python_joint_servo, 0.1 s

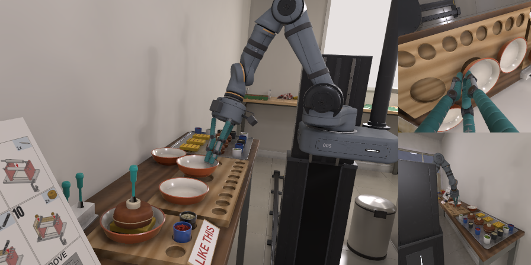R joints 23 77 20 136 50 29 -96, 256 -378 64, 33 -22 -92, 86 46 20, 10. Torso joints 748. Base. Camera 1154 -192 359, -94 -24 -22, -26 96 5
arm.servo_j([0.406, 1.343, 0.344, 2.378, 0.866, 0.514, -1.684])
arm.gripper.move(0.010)
torso.move(0.748)
base.move(0.000, 0.000, 0.000)

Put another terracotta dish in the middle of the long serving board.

arm.servo_j([0.399, 1.356, 0.343, 2.388, 0.873, 0.514, -1.700])
arm.gripper.move(0.000)
